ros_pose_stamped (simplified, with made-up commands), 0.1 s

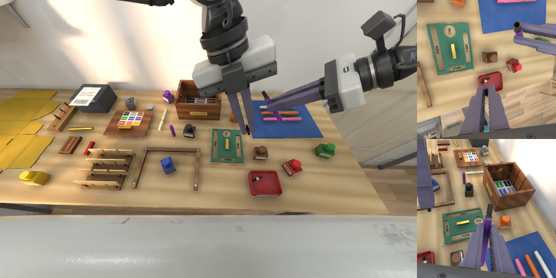R 441 -183 182, 30 64 -70, 91 -43 0, 12. L 351 -92 193, -15 -37 -92, 2 -93 37, 8. Base. Head 0 56. Camera 141 0 453, 56 0 -83, 0 -100 0
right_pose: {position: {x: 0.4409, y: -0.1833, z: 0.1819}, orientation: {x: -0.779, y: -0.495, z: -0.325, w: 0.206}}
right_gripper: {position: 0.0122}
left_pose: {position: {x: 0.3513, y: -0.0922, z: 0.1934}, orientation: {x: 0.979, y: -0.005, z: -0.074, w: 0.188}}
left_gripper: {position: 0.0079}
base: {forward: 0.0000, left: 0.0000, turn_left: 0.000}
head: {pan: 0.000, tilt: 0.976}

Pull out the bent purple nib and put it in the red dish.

right_pose: {position: {x: 0.4420, y: -0.2063, z: 0.1819}, orientation: {x: -0.780, y: -0.495, z: -0.324, w: 0.204}}
right_gripper: {position: 0.0002}
left_pose: {position: {x: 0.3144, y: -0.1261, z: 0.1718}, orientation: {x: 0.987, y: -0.046, z: -0.029, w: 0.150}}
left_gripper: {position: 0.0000}
head: {pan: -0.002, tilt: 0.976}
